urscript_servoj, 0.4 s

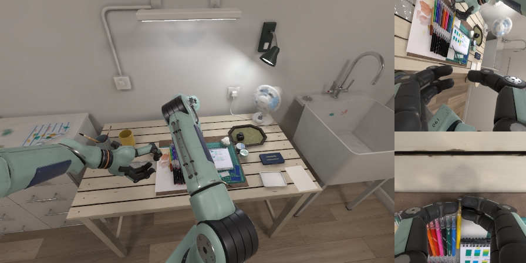R joints 20 62 -50 62 17 66 60, 562 -686 8, 0 1 -100, -75 -66 0, 5, tips 0 -15 158, 15 12 160, -15 13 160. L joints -54 46 -21 101 50 60 44, 415 -300 284, -24 -72 -64, -26 -59 76, 27, tips 0 26 158, 15 -24 160, -15 -24 160. Torso joints 495. Camera 22 -66 838, 46 -58 -67, -78 -62 0
servoj([0.3500, 1.0785, -0.8801, 1.0873, 0.2956, 1.1527, 1.0401]) # right
rq_move(246) # right
set_thumb([0.000, -0.015, 0.158]) # right
set_index([0.015, 0.012, 0.160]) # right
set_middle([-0.015, 0.013, 0.160]) # right
servoj([-0.9375, 0.8070, -0.3593, 1.7565, 0.8715, 1.0422, 0.7633]) # left
rq_move(209) # left
set_thumb([0.000, 0.026, 0.158]) # left
set_index([0.015, -0.024, 0.160]) # left
set_middle([-0.015, -0.024, 0.160]) # left
set_torso([0.495])

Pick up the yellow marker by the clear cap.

servoj([0.3377, 1.0586, -0.8874, 1.0972, 0.2825, 1.1666, 1.0387]) # right
rq_move(255) # right
set_thumb([0.000, -0.010, 0.155]) # right
set_index([0.015, 0.006, 0.157]) # right
set_middle([-0.015, 0.008, 0.157]) # right
servoj([-0.9066, 0.8316, -0.3492, 1.7345, 0.8681, 1.0622, 0.7402]) # left
set_thumb([0.000, 0.027, 0.158]) # left
set_middle([-0.015, -0.024, 0.159]) # left
